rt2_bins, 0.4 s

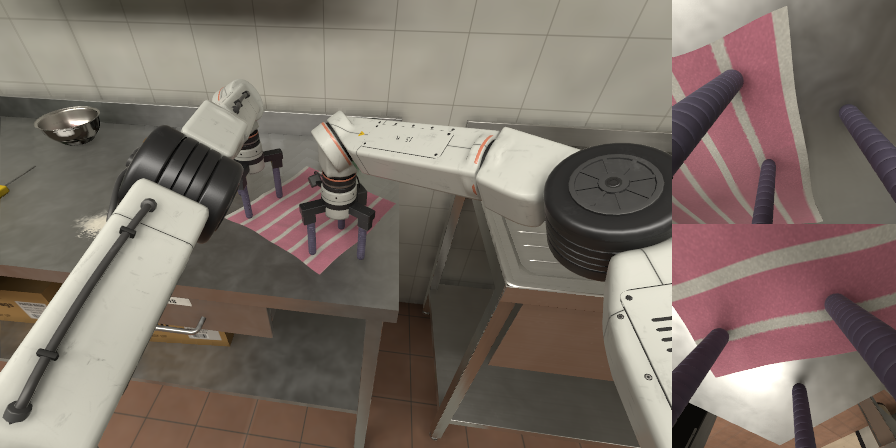R 681 83 893, 1 1 -100, 100 1 1, 102. L 809 310 893, 0 -1 -100, 49 87 -1, 102. Camera 137 12 1418, 75 11 -65, 14 -99 0

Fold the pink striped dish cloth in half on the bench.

0 131 132 130 128 127 128 74 126 125 131 128 128 128 88
